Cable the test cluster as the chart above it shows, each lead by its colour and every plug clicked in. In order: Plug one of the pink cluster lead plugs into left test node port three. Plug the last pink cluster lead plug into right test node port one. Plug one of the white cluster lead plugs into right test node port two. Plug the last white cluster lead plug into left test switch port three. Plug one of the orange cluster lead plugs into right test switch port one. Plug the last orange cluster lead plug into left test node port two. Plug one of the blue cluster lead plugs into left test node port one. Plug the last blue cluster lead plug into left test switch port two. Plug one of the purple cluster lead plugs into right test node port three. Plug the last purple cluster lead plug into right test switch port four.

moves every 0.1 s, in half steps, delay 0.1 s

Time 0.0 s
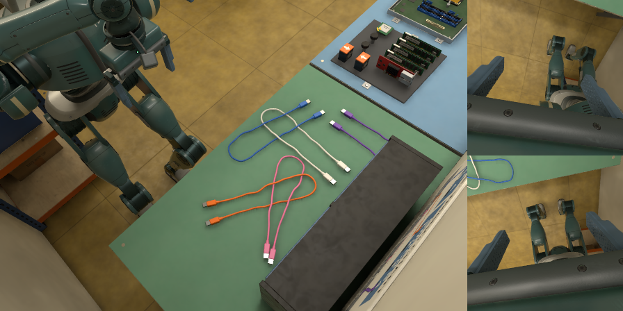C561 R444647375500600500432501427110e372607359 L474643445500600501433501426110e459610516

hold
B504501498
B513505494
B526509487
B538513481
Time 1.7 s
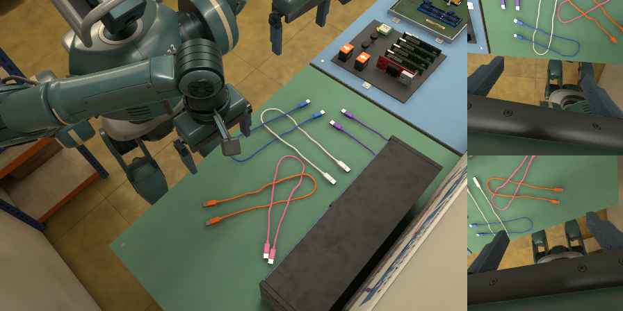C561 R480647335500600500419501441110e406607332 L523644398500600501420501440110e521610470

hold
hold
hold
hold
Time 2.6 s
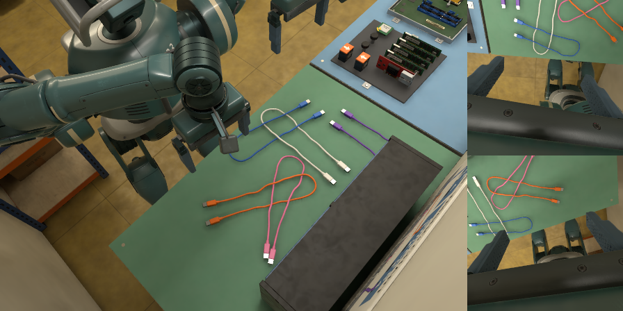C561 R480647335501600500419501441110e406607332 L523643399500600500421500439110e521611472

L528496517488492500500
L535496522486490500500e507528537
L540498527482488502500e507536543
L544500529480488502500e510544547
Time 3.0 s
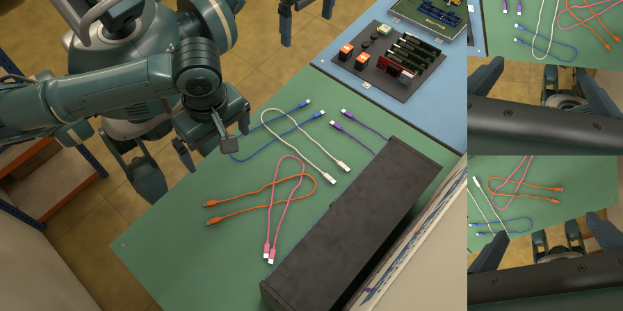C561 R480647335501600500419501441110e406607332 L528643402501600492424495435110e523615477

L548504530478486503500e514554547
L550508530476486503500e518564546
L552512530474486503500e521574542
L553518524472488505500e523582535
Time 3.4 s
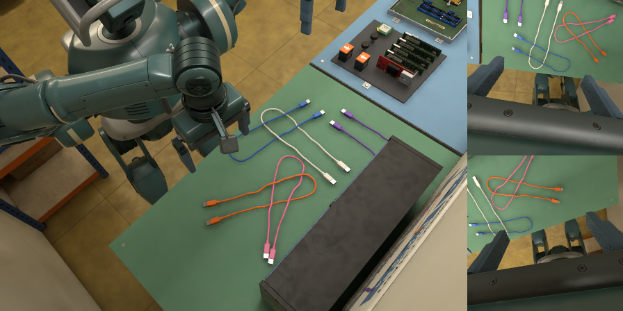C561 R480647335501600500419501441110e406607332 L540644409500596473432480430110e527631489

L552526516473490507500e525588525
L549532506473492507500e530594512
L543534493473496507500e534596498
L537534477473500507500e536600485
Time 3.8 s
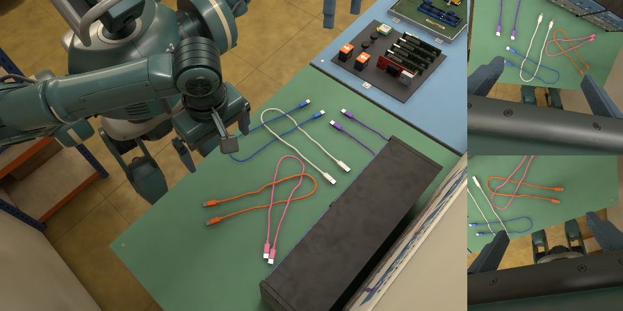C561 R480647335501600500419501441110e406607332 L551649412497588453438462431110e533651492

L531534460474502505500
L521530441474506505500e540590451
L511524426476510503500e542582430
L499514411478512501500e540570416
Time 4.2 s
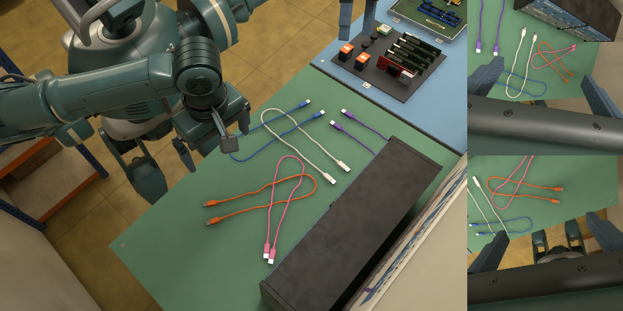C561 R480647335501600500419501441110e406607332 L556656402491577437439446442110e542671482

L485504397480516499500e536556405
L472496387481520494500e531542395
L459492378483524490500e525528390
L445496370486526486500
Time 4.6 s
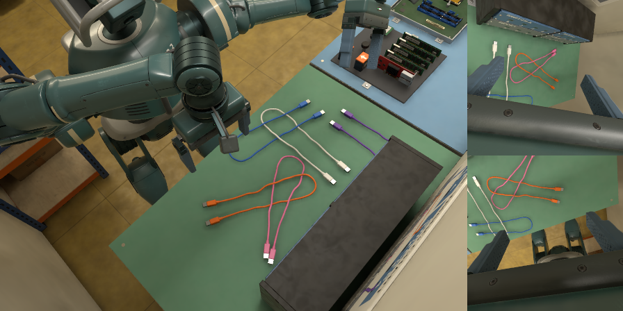C561 R480647335501600500419501441110e406607332 L554657383485569429432441457110e547679465

L433504365492530481500
L425518366497534474500e504494385
L422534375500536470500e496492400
L426548388502536469500e489494413
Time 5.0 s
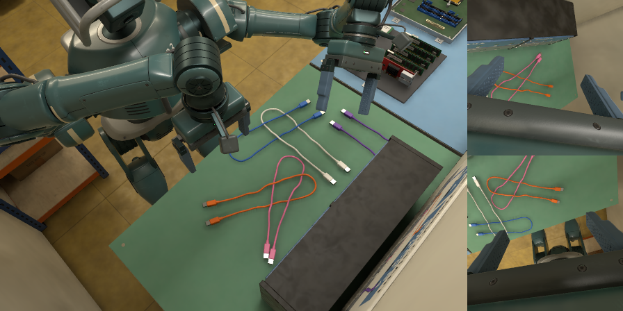C561 R480647335500600500419500441110e406607332 L540658355478567429417449477110e550680440

L427554402502534469500e487492425
L431558416502532469500e486492437
L437556429504530469500e485492443
L442554441504528471500e483492448
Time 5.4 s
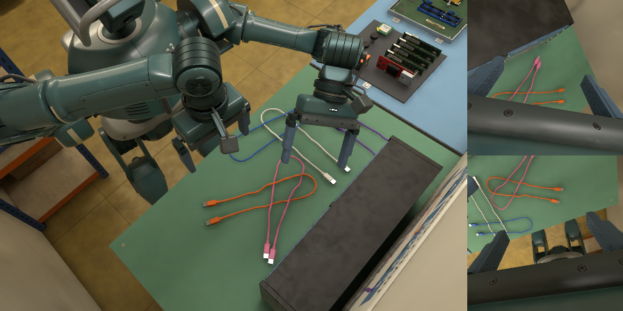C561 R480647335500600500419500441110e406607332 L524669333477574436405470499110e547678423

L447548450503526473500e485494458
L453542460501522478500e485494464
L460536469501520480500e486494467
L469530474502516482500e489494475
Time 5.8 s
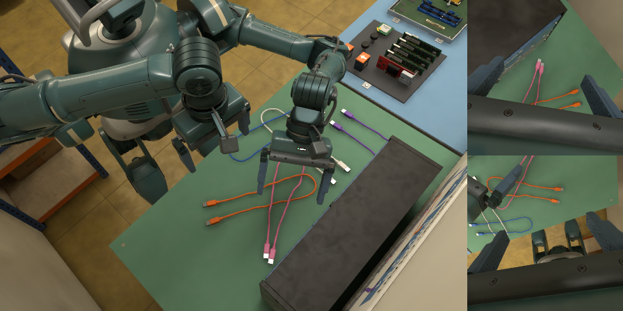C561 R480647335501600500419501441110e406607332 L512679321481580443402489518110e543676412

L475522481500512486500
L484514488501508492500
L491508495500506496500
hold
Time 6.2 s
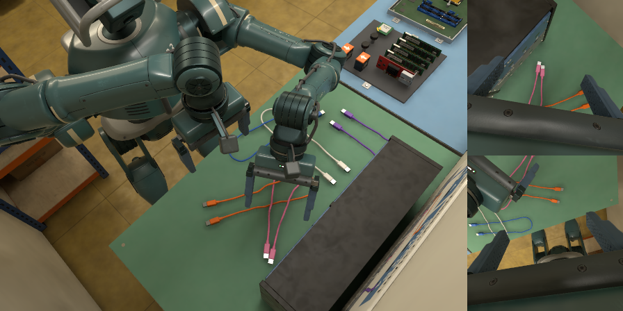C561 R480647335501600500419501441110e406607332 L506684317484582445404499527110e541675408

L500500500500500500500
hold
hold
L498526500500500500460
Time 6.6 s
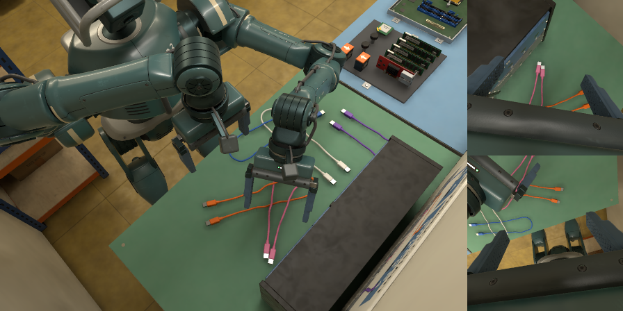C561 R480647335501600500419501441110e406607332 L506685317484582445404500528110e541675407

L500554500500500500460
L502582500500500500460
L500598500500500500460
L498608500500500500460
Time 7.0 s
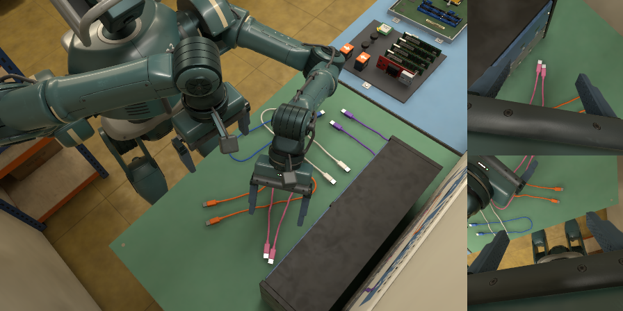C561 R480647335501600500419501441110e406607332 L506697317484582445404500528084e541684411

L500608500500500500460e497548525
L500600500500500500463e497540523
L500586500
L500564500
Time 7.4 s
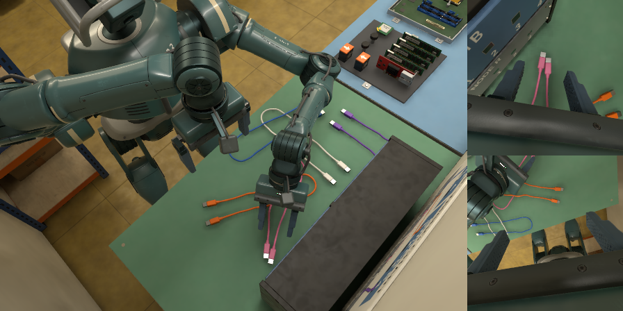C561 R480647335501600500419501441110e406607332 L506717317484582445404500528053e541691415

L500542500
L500520500
hold
hold
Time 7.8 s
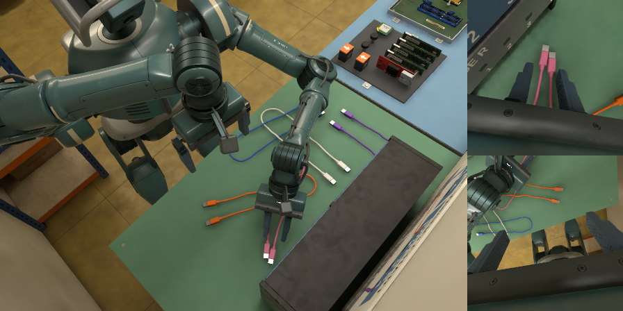C561 R480647335501600500419501441110e406607332 L506727317484582445404500529034e540696416

L505518509500498500486
L510538515500496500500
L507550509500496500500
L501546496
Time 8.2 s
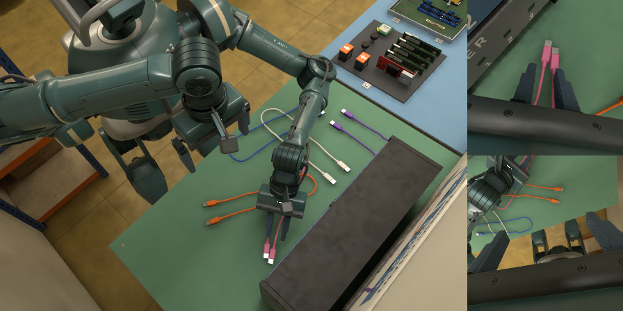C561 R480647335501600500419501441110e406607332 L507732319485582445404500527020e539699419

L498536486500498500500
L498524486
L497512492
hold
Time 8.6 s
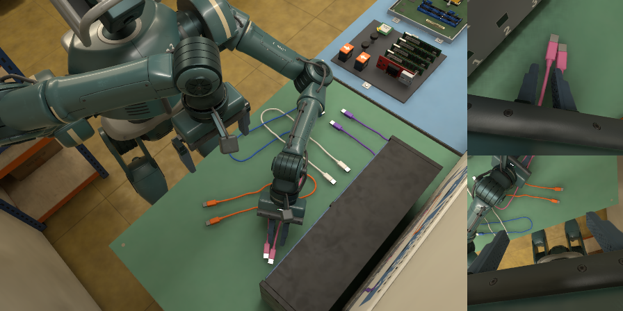C561 R480647335501600500419501441110e406607332 L507739317486582445403500526020e538701418

hold
hold
L500504498500500500524
hold
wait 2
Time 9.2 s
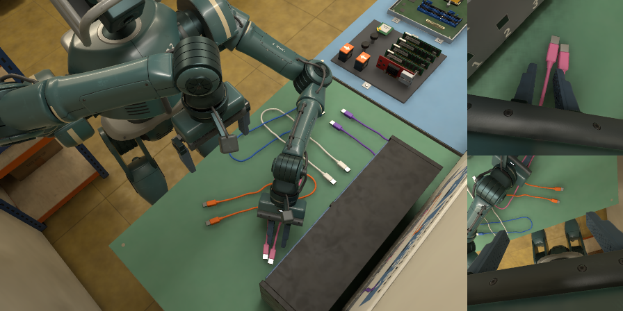C561 R480647335501600500419501441110e406607332 L507739316486582444403501526029e538701418

L496504502
hold
hold
hold
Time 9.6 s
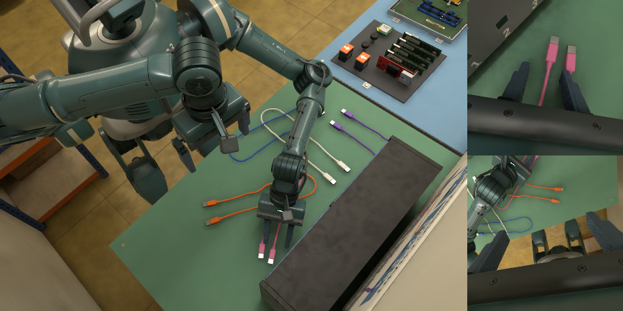C561 R480647335501600500419501441110e406607332 L507739316486582444403500525043e538701418

L498504502502500500480
hold
hold
hold
hold
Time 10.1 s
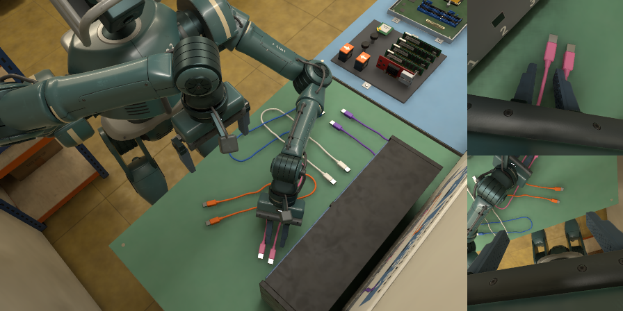C561 R480647335501600500419501441110e406607332 L506739317485582445403500526024e537701418

hold
L501502494
L496502484
L493502477
L491502475
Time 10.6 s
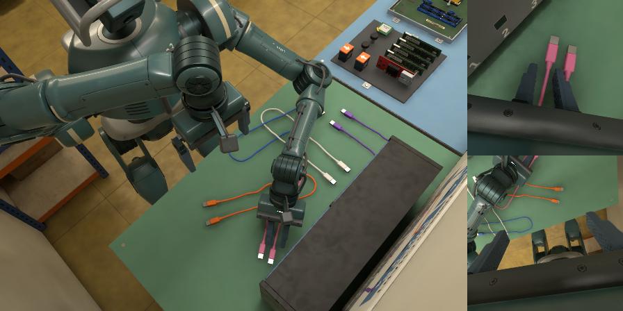C561 R480647335501600500419501441110e406607332 L506739316486582445403500525023e537701417

L491502475
L491504477
L494504483
hold
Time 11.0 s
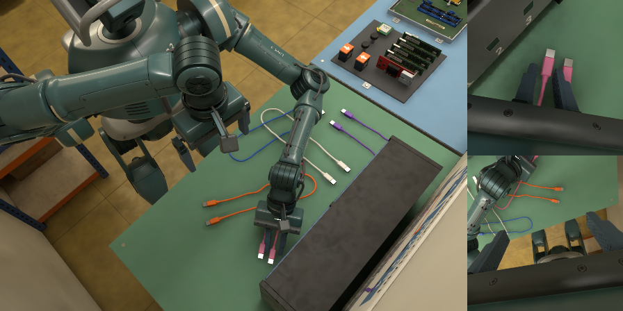C561 R480647335501600500419501441110e406607332 L504739311485582445403500526023e535701412

hold
hold
L500504496500500500477
hold
hold
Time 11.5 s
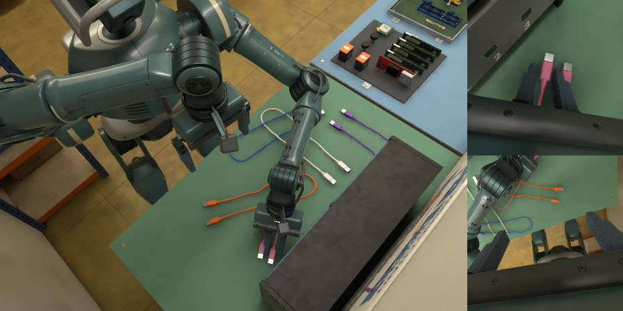C561 R480647335501600500419501441110e406607332 L504739310485582445403500526018e534701411

hold
hold
L500504500
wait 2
L503482506
L504454516
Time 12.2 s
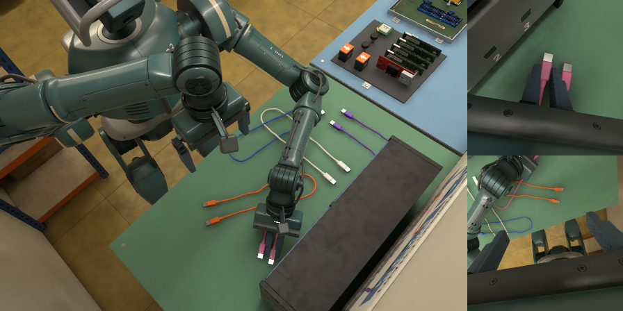C561 R480647335501600500419501441110e406607332 L504739310485582445403500526013e535701412

L510424529500496500500
L517416542500488500500
L526434549500478500500e529472537
L533462554500468500500e526480543
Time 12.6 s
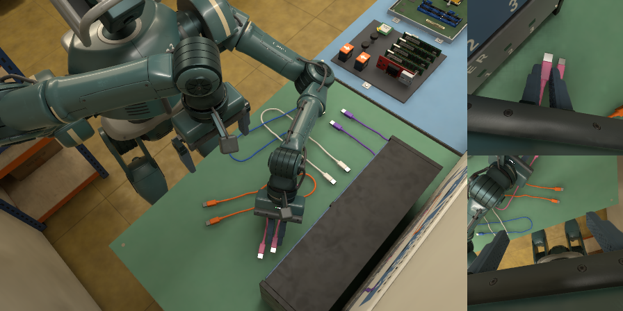C561 R480647335501600500419501441110e406607332 L507724317489582444402500520013e540695417

L537484554502464500500
L537496552502462500500
L534500550502462502500
L534500550502462500500
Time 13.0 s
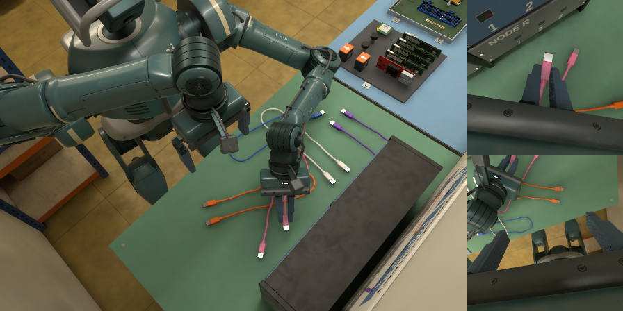C561 R480647335501600500419501441110e406607332 L515721328504582443400500493013e544694426

L535500552502464500500
L535500552500464500500
L537498552500462500500
L535500552502462500500
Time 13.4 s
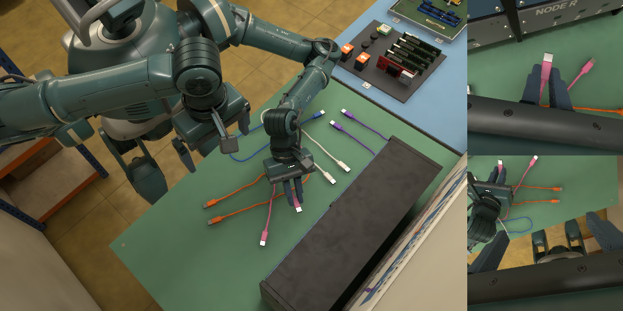C561 R480647335501600500419501441110e406607332 L522720339519582447406500466013e545694434

L535500552502462500500
L534500550502462500500
L539506539502464502500
L543514523500468502500
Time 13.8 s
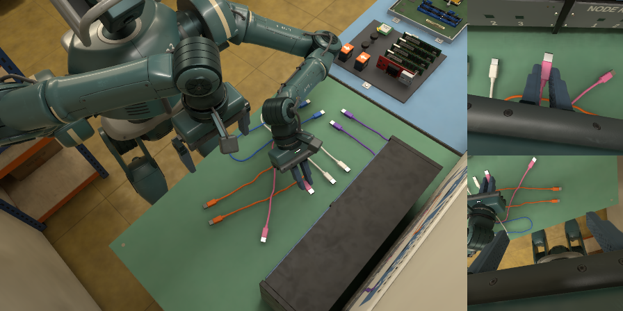C561 R480647335501600500419501441110e406607332 L530720350533583455419500441013e546694439

L544522497500476500500
L541526475502486500500
L533520470502494500500e500498482
L525508475e500496488
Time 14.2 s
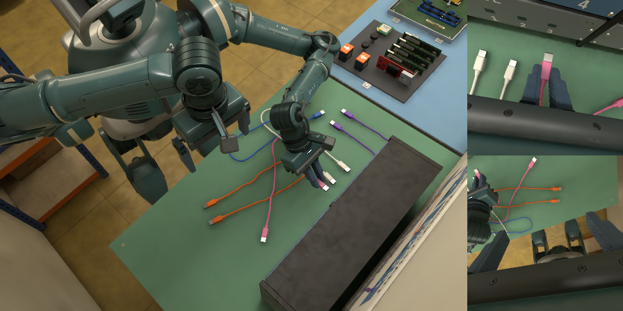C561 R480647335501600500419501441110e406607332 L539725348539584461429501429013e545695437

L514500486e499500492
Le500500498
hold
hold
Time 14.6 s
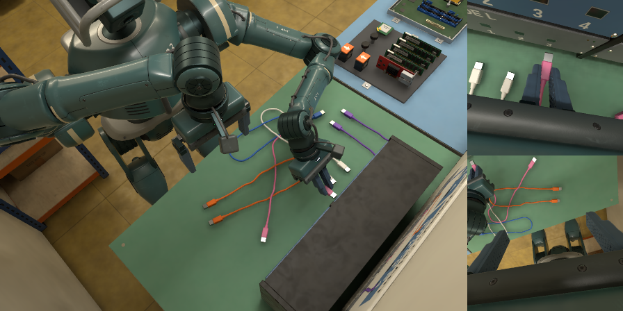C561 R480647335501600500419501441110e406607332 L541725346540583461429501429013e545695436

hold
L505500493500500502500
L512498486500498502500
L512496486
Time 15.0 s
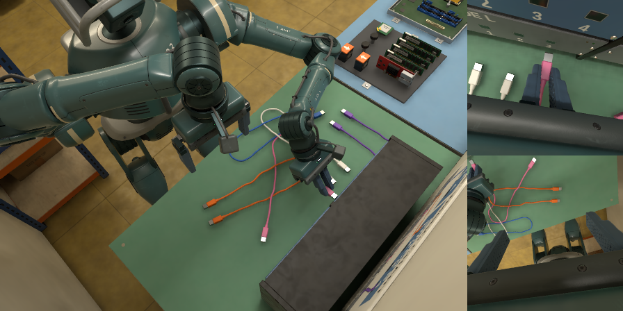C561 R480647335501600500419501441110e406607332 L542725345539584462430500429013e545695435

L509498491
L507500493
L507500493
L507500493
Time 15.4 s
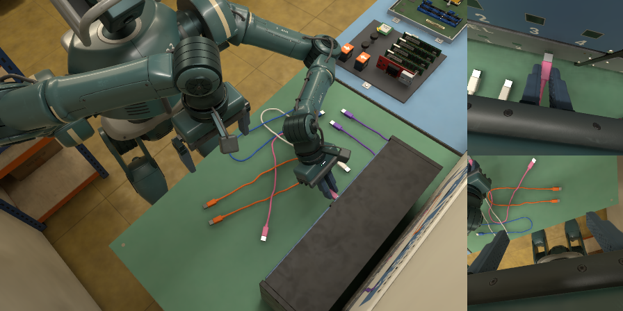C561 R480647335501600500419501441110e406607332 L544725343539584462430500429013e545694434

L507500493
L507500493
L507502493
L507502493
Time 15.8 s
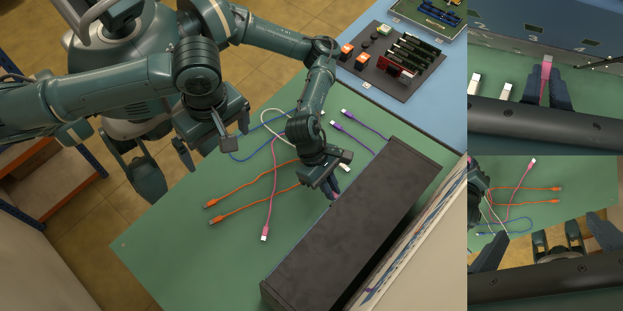C561 R480647335501600500419501441110e406607332 L545725342539584462430500429013e545694433

hold
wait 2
L507502493498500500500
L511502489
L514502484498500498500
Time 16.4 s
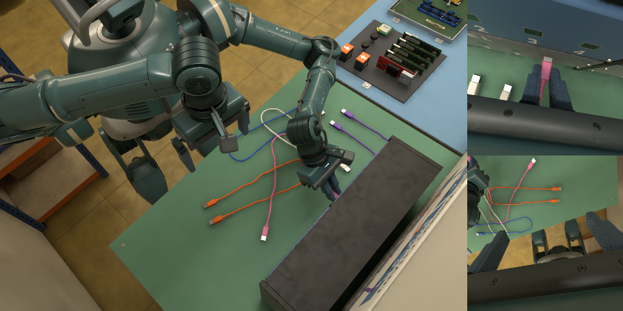C561 R480647336501600500419501441110e406607332 L545725341538584462430500429013e545694433

L518502482496500497500
L520502479
L520502481496500497500
L516502484493500495500
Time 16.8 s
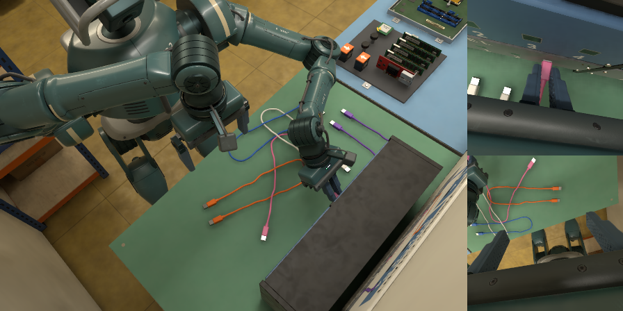C561 R479647336501600500420501441110e406607332 L546725341539584462430500429013e545694432

L516502484491500491500
hold
hold
hold
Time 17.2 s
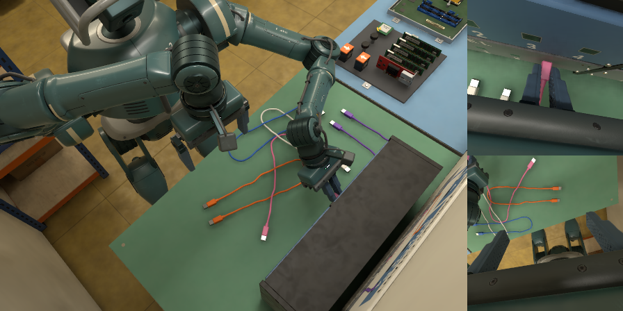C561 R479647336501600500419501441110e406607332 L546725341541582460430500429013e545695433

L520502479496500499500
L523500477498500500500
L523502477496500497500
L523502477491500493500
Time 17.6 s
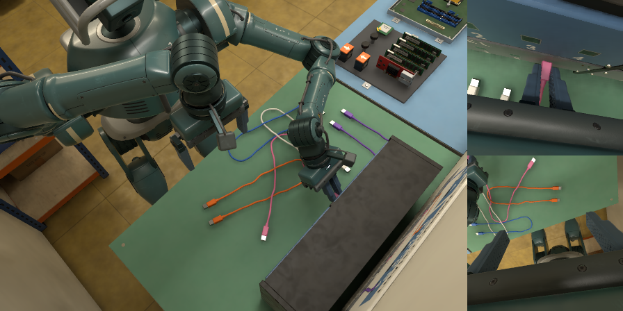C561 R479647336501600500420501441110e406607332 L546725340539583462430501429013e544695432

L523502477489500491500
hold
hold
L516500484494500497500
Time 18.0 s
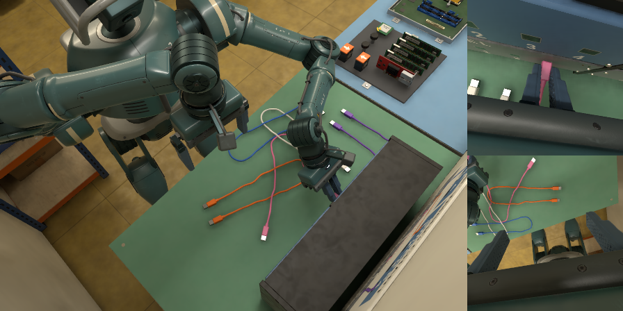C561 R479647336501600500419501441110e406607332 L546725340540583461430501429013e544695432

L509500491496500499500
L502500498498500500500
L498500500
L496500502500500500500
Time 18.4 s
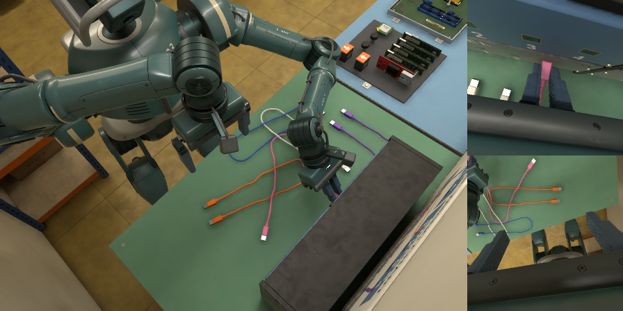C561 R480647335501600500419501441110e406607332 L546725340540583461430500429013e545695433

hold
hold
L496500502500500500521
hold
hold
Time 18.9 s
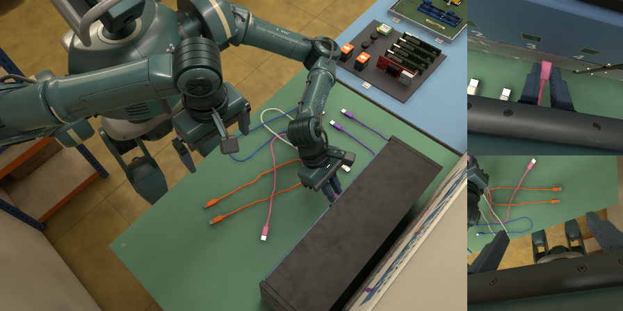C561 R480647335501600500419501441110e406607332 L546725341540583460430500429024e545695433

L500500500
hold
hold
L498496502
L487482512
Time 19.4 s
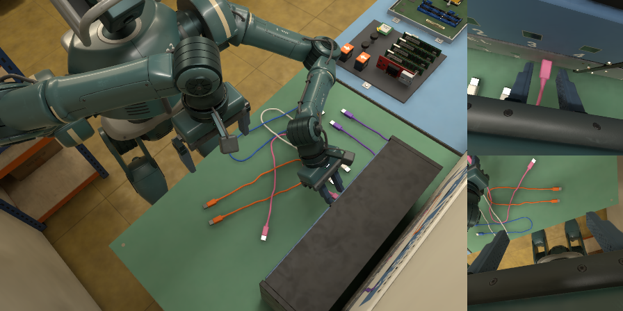C561 R480647335501600500419501441110e406607332 L546725341540583461430500429034e545695433

L474464521500502500500
L457456524500512500500e509480511
L444458519500524500500
L444478505500532500500
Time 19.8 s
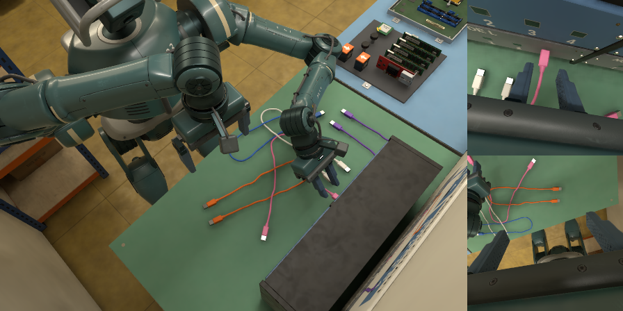C561 R480647335501600500419501441110e406607332 L541719344538583459427500432034e546693434

L451496492500536500500
L456508485500536500500
L456508485500538500500
L454508486500538500500
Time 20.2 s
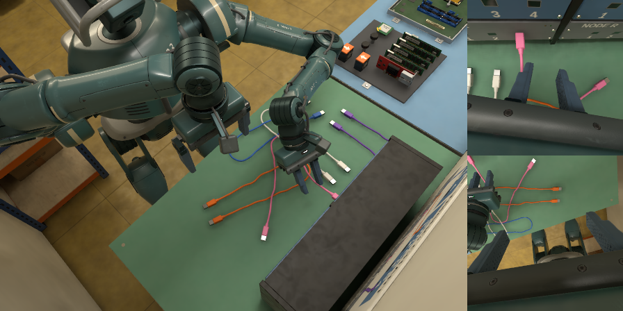C561 R480647335501600500419501441110e406607332 L530716344527583451412500452034e546692436

L454508486500538500500
L454508486498538500500
L454508488498538500500
L452508488500538500500
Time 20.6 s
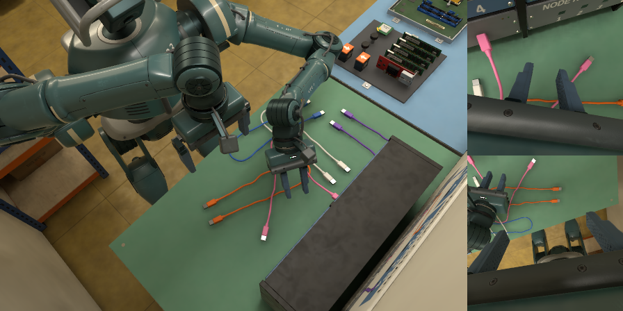C561 R480647335501600500419501441110e406607332 L519718340511582444402500482034e546693435

L454508488500538500500
L454510486498538500500
L456514485498536500500
L461522481500534500500
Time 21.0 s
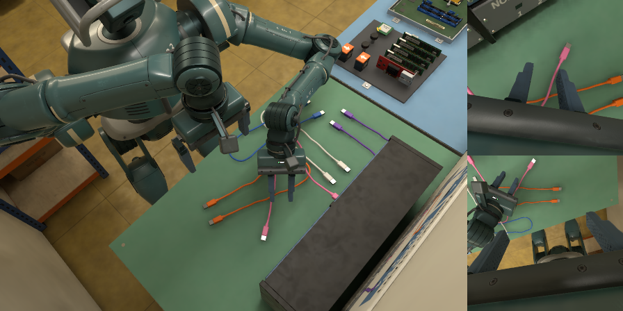C561 R480647335501600500419501441110e406607332 L510720338497582443400500506034e545694434

L467530476500530500500
L479534476500522500500
L490528481500512500500
L495516489500506500500e499500492
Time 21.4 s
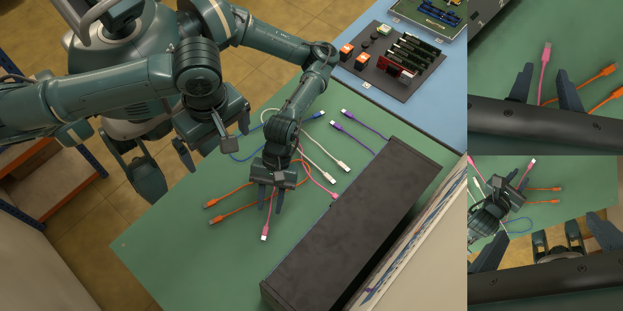C561 R480647335501600500419501441110e406607332 L503726333484582445404500528034e543697430

L498506496
hold
hold
L499518490500498500500
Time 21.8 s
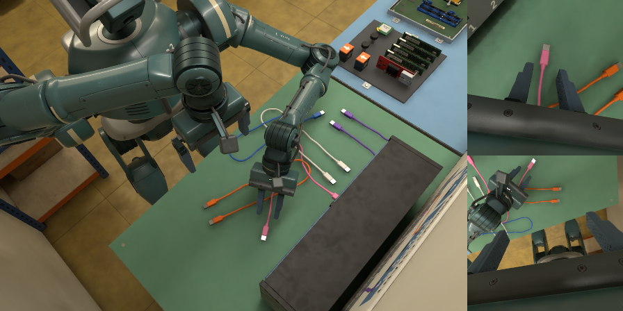C561 R480647335501600500419501441110e406607332 L502728332483582445405500530034e543697429

L495538478500496500500
L493546473
L495542474
L495532478
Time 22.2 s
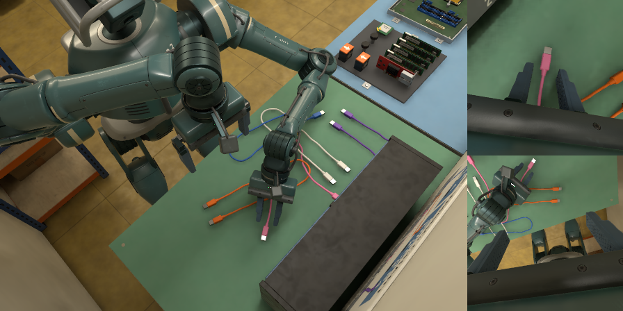C561 R480647335501600500419501441110e406607332 L501735328484582445404500529034e540701425

L496522484
L497512492
L500504498500498500500
hold
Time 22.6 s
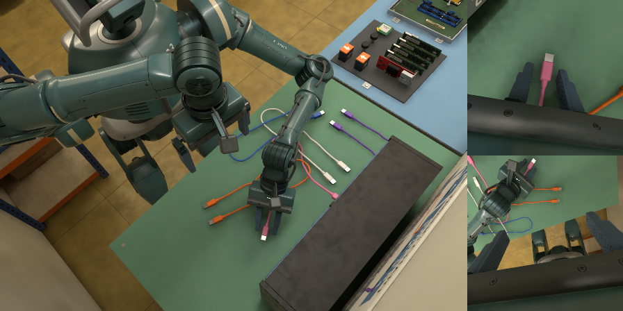C561 R480647335501600500419501441110e406607332 L501739325484582445404500529034e539702424

hold
L500502500500500500466
hold
hold
